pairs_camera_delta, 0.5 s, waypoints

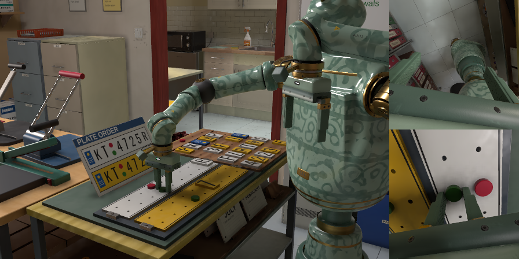R -103 191 1427, 1 96 27, -84 -14 53, 30. L 244 -1 964, 1 96 28, -39 -26 89, 110. Base. Camera 629, -1 -96 -28

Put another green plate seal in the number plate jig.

R: position x=+0 y=-4 z=-1 rotation rx=+0.0 ry=+0.1 rz=-0.2 grip=+7 | L: position x=+0 y=-1 z=+0 | base forward=+0 left=+0 turn_left=+0.0
